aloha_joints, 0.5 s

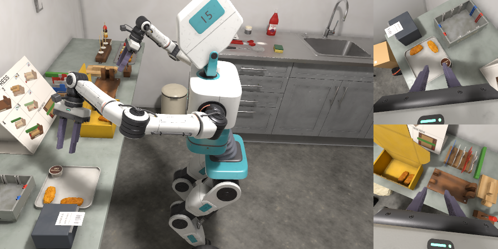R joints 76 57 -38 106 -100 103 22, 518 -301 1051, 47 16 -87, 32 -95 0, 57. L joints 107 29 -97 71 -102 105 108, 595 303 988, 15 42 -89, 95 -32 1, 45. Torso joints 283. Base. Camera 171 1138 1750, -2 -81 -59, -100 -3 8
[1.859, 0.510, -1.698, 1.234, -1.786, 1.826, 1.886, 0.35, 1.319, 0.996, -0.658, 1.857, -1.749, 1.803, 0.383, 0.45, 0.283, 0.000, 0.000, 0.000]

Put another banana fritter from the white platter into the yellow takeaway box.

[1.807, 0.371, -1.747, 0.730, -1.829, 1.847, 1.872, 0.35, 1.318, 0.996, -0.658, 1.856, -1.749, 1.802, 0.382, 0.45, 0.283, 0.000, 0.000, 0.000]
